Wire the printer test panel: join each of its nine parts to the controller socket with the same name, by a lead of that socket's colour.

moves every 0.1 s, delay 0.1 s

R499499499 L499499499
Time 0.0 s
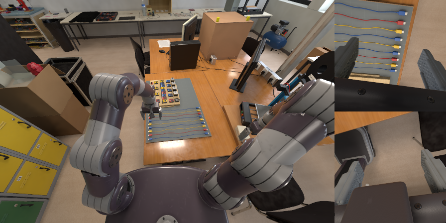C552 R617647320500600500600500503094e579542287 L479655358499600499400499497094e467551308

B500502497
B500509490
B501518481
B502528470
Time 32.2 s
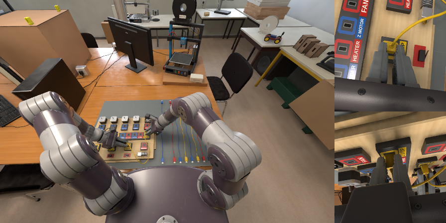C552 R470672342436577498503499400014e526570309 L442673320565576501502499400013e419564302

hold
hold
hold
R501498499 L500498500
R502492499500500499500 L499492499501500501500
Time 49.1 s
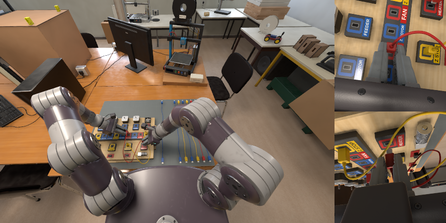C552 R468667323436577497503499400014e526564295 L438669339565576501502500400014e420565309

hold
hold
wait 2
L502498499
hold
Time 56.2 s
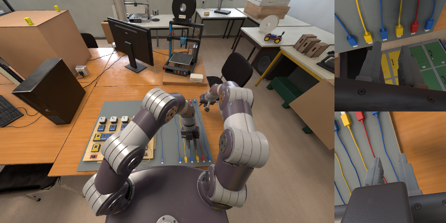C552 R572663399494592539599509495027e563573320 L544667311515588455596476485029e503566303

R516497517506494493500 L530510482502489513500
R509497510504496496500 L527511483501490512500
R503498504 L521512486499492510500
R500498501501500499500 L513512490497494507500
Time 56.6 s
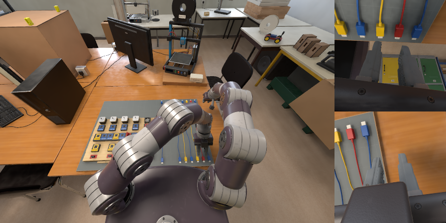C552 R579662405498589545600501503027e565575321 L556671304504591458600495499029e512573299

L506510495497497504500
L502507497498499501500
hold
hold
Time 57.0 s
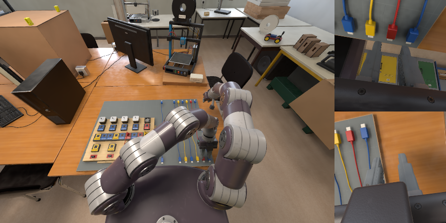C552 R578662405499589545600500503027e564575321 L558675302501589455600501503029e515578299

hold
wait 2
L498499500
R498499499
L498500499
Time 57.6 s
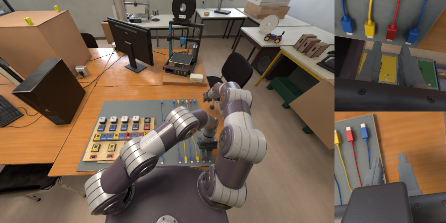C552 R578662405499589545600500503027e564575321 L558675302501589455600500503029e515577299

hold
hold
L499500499498500500500
L499501500495500500500
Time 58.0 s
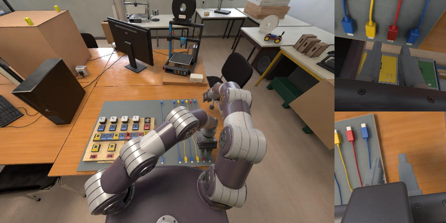C552 R578662405499589545600500503027e564575321 L558676302501589455600500503029e515578300

L499503501492500500500
L499505501489500499500
L499507501486500499500
L500508501484500499500
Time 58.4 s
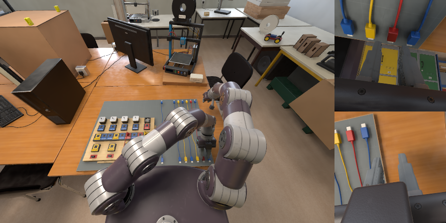C552 R578662405499589545600500503027e564575321 L558678303501583444600500503029e515586305

L499508501484501499500
L499508501486501499500
L499507500489500499500
R499498499 L499506499493500499500
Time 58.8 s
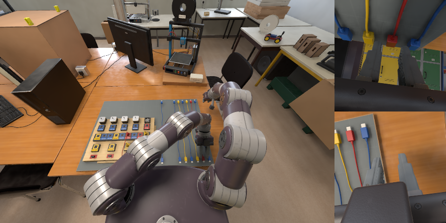C552 R578662405499589545600500503027e564575321 L558681303501569427600500502029e515601310

L499504499496500500500
L499502499497500500500
hold
hold
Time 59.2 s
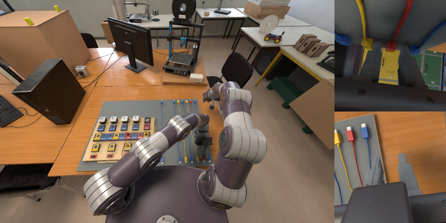C552 R578662405499589545600500503027e564575321 L558683303501564423600500502029e515606311

hold
L499499499500500500471
hold
hold
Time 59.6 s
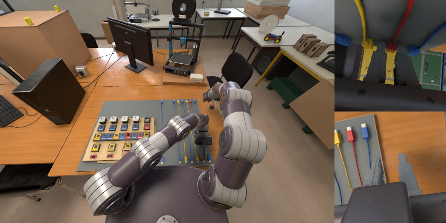C552 R578662405499589545600500503027e564575321 L558683304501564423600500502014e515606311

hold
L499497500501500499500
L499492502503500498500
L498486506505500496500
L494481509508502494500
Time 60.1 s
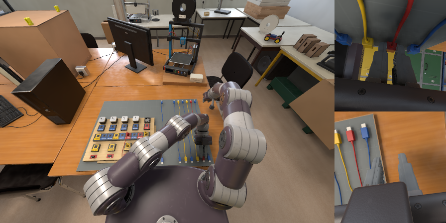C552 R578662405499589545600500503027e564575321 L558681304502566425600498502013e514601311

R497499500 L489481511510504492500
R494500503 L483484511512507491500
R488503507499500500500 L478489510512509490500
R480506512498500500500 L475493510512510489500
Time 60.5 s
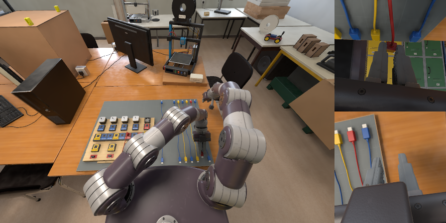C552 R577663407499589545600500503027e563577323 L553674309507575434599486494013e509585311

R473508517498500500500 L473496509512510488500
R469509520498500500500 L473498509511509487500
R467511522 L474498508510509487500
R468512522499499500500 L476497507509508488500
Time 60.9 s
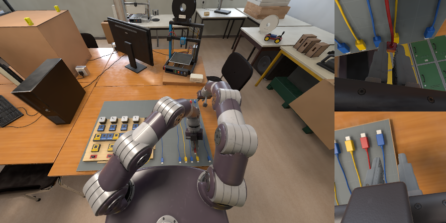C552 R566667414499591542600500503027e557584330 L542673313513583446593470477013e502573310

R473513518500499500500 L478497506508508489500
R480513513503500500500 L479497506507507489500
R487512508504500500500 L481497505505506491500
R493509504504500500500 L486497503504504493500
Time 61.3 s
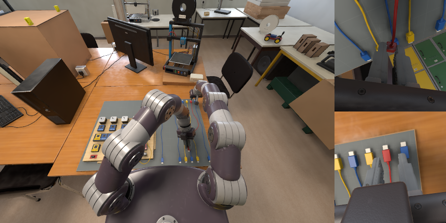C552 R556673421499591542600500503027e553592334 L534672316522585453584458464013e494567310

R498505501503500500500 L492498501502502496500
L496499501501501498500
R500499499
hold
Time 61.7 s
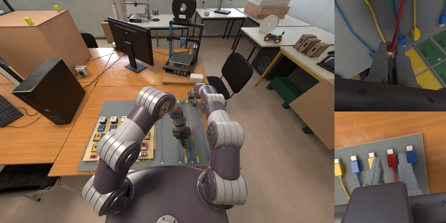C552 R555675422499589545600500503027e553593334 L531672317525585454580455460013e492566311

L500499499
hold
hold
L500499499
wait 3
R499499499502500500500
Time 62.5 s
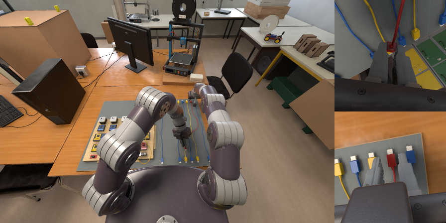C552 R555675422499589545600500503027e553593334 L531672317525585454580455461013e493566310

R499501499505500500500
R499503499508500500500
R499504499511500501500
R499505499514500501500e500505488 Le501501501
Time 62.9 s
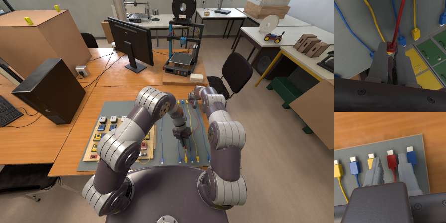C552 R555677422498584554600500503027e553592331 L531672317525585454580455461013e493566310

R500506498516501500500e500515482 Le500500502
R500506498516501500500e499527477 Le500500502
R500506498514501500500
R500506498511500500500
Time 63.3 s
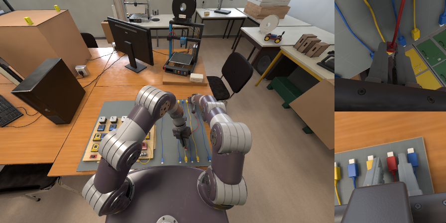C552 R555679422498570571600500502027e553600323 L531671317525585454580455461013e493565311

R500505498508500500500
R499504497505500500500
R499502498503500500500
hold
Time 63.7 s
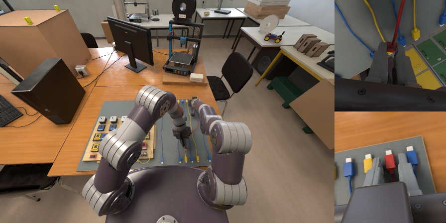C552 R555681422498564577600500502027e553610316 L531671317525585454580455461013e493565311

hold
hold
R499499499500500500473
hold
hold
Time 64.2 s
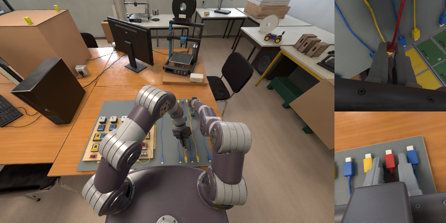C552 R555681422498564577600500502014e553611316 L531671317525585454580455461013e493565311

hold
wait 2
R499494497499500500500 L498496499501501499500
R499487494497500500500 L495492499502502499500
R499479490494501502500e501458509 L492487500504503499500e497495498
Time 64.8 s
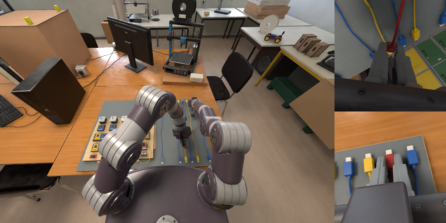C552 R555680421498565576600500502014e553607316 L531670317526585455579455459013e492564310

R498474487491503504500e501446512 L489482500506504498500e496493496
R496472483489505507500 L486477501507506497500
R493473481489506510500 L484474501508507496500
R492475480489507513500 L484473502508507496500
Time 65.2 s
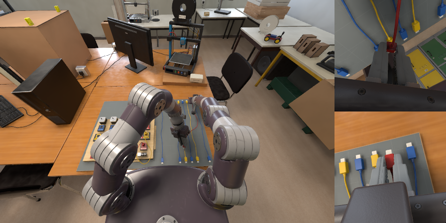C552 R554671416496573568600508497014e553587319 L526664318526588460575456450013e487556305

R492477481489508515500 L484472502508507496500
R491478481489508515500 L484472501508508495500
R490478482490507516500 L484472501508508495500
R490478482491507516500 L484473501507507495500
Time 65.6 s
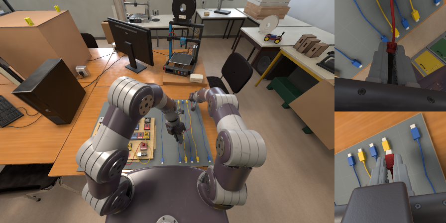C552 R551662408487581557595526484014e554575317 L520653319528590468566457438013e479547297

R490477482492506517500 L484473502507507495500
R490477482493506517500 L482475501507508495500
R489477483494505517500 L479478499507508496500
R487477483495504517500 L475481499507507497500
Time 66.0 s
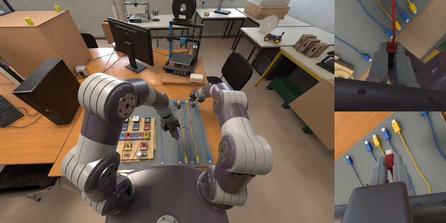C552 R547653401473582550584545472014e556569312 L513642320532591474555460427013e471540289

R484476484495504516500 L472483499508507498500
R477475484494504514500 L471484498508507498500
R470473484493505511500 L470485498509507498500
R462472484492505509500 L469486498509508497500
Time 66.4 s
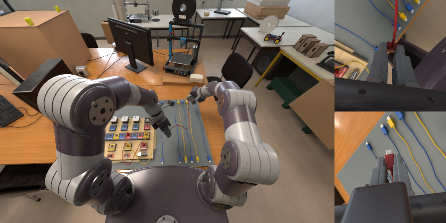C552 R539643395459578547571559463014e555563307 L502635319534592481546466418013e463535280

R456472484492505508500 L469486498508508497500
R453472484492504508500 L470486498508508497500
R453472485491504508500 L471486499508507497500
R455474484491505508500 L472490500508507498500
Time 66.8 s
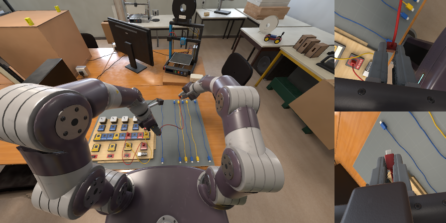C552 R522632388453578541561562451014e549555302 L489629319537592489535475410013e458533271

R456478482491507507500e486483491 L473494503508508498500e496500493
R461486479491508505500 L476501506509508499500
R466494477490509503500 L478505509509507500500
R471502474489511502500 L480509510509506500500
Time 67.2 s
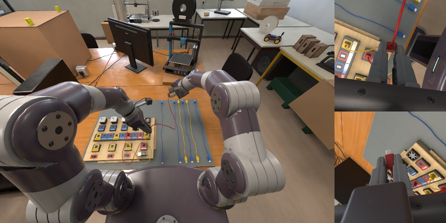C552 R505625381451580535550559437014e543550298 L479628321540592496524485404013e456533269

R474508472488513501500 L480510511510507500500
R475511471488513501500 L480511511510507500500
R476511471487513501500 L481510512510507499500
R476511470487514502500 L481511512509507499500
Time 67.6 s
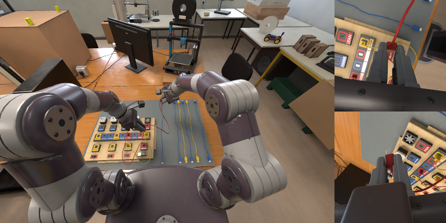C552 R494628370456584530536548420014e538547294 L471633326541591504514498401013e453534273

R476512471487514503500 L482511512509506499500
R475512471487514504500 L484514511507505498500
R476513473487514505500 L486518510504505497500
R478518479487512506500 L489522510501503495500
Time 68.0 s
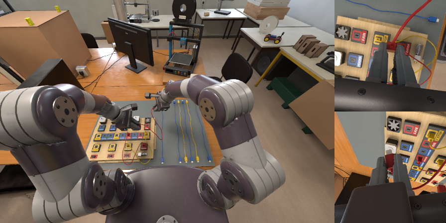C552 R483634358457587523517533407014e534546293 L464638331545589510505508400013e449538280

R480524487486508507500 L491525509499502494500
R483532497485504508500 L493528509497501494500
R486538504485502510500 L494529509496500494500
R488540509487501511500 L494530509496500493500
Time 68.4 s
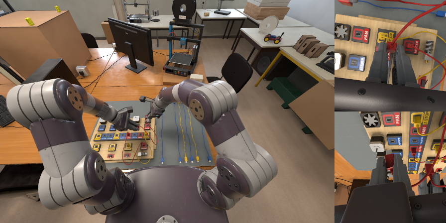C552 R475645354451587509504513401014e529555302 L460649335553585505502505400013e442546294

R489540510490500511500 L495531508497500492500
R491536508494500509500 L496531507498500493500
R494531506497500508500 L498528505499500494500
R496523504499500506500 L499523503500499496500
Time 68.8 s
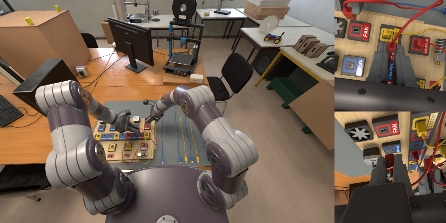C552 R470661357440580498503500400014e527569313 L458662338562579501502500400013e435558306

R498517503500500504500 L500517502501499497500
R500510501 L500511501
R502506500 L501506500
L501502499
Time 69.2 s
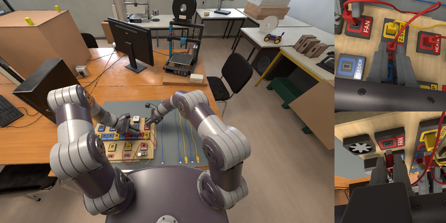C552 R469668358436577497503499400014e526574316 L458669339565576502503500400013e433563309

R501500499
hold
hold
hold
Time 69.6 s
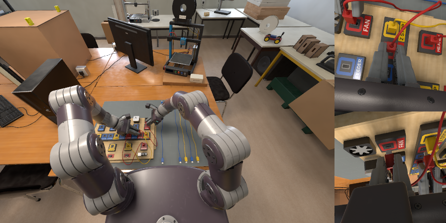C552 R469668359436577498503500400014e526575316 L458670339565576502503500400013e433564309

R501499500
L501499500
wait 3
R502500499 L501501499
R502502499 L501504499
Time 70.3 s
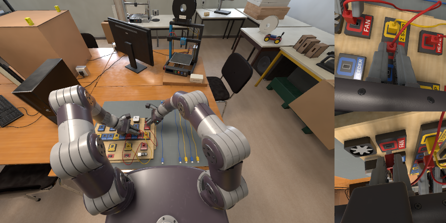C552 R469669359436577498503500400014e526575316 L458670339565576502503500400013e433564310

R502504499 L501505499
R501506499 L501505499
R501506499 L501505499
R501506499 L501505499
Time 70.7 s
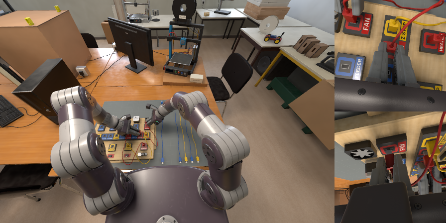C552 R470670359436577498503500400014e526576317 L458672340565576502503500400013e432566311

R501509499 L501506499
R501511499 L501508499
R501510499 L501509499
R501512499 L501510499
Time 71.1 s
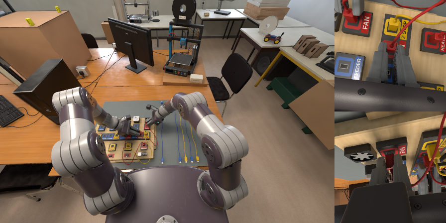C551 R470672360435576498504500400014e526578318 L458673340566575503503501400013e431567313

R501511499
hold
hold
R501506499 L501505499
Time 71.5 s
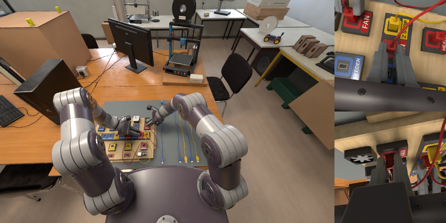C551 R469673360434575498504500400014e526579319 L457674341566575503503501400013e431568313

R501503499 L501502499
R500500499 L501500499
R500497499 L501497499
hold
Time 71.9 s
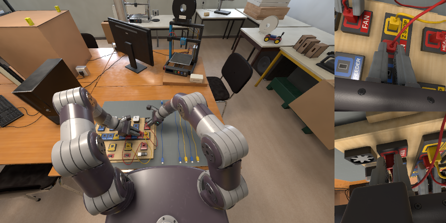C552 R470672359436577498503500400014e526577317 L458673339565576502503500400013e432567311

R501496499 L501497499
hold
hold
R501499499 L501499499500500500500
hold
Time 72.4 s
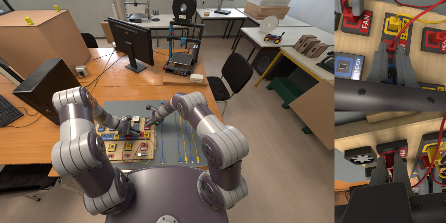C552 R470672358437577498503500400014e526577317 L458674339564577502503500400013e432566311

hold
R501499499500500500500
L501499499500500500500
hold
hold
